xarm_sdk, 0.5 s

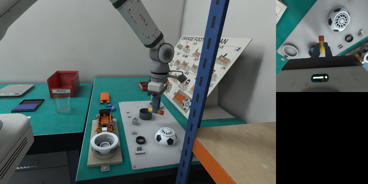R 193 -558 77, 0 -1 -100, -81 59 0, 17. Base. Camera -334 -360 359, 91 -20 -36, -20 -98 5
arm.set_servo_cartesian([192.8, -557.5, 76.6, -179.9, -0.4, -125.9])
arm.set_gripper_position(130)
base.move(0.0, 0.0, 0.0)

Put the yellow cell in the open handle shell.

arm.set_servo_cartesian([190.7, -480.0, 100.0, -179.7, -0.2, -147.3])
arm.set_gripper_position(0)
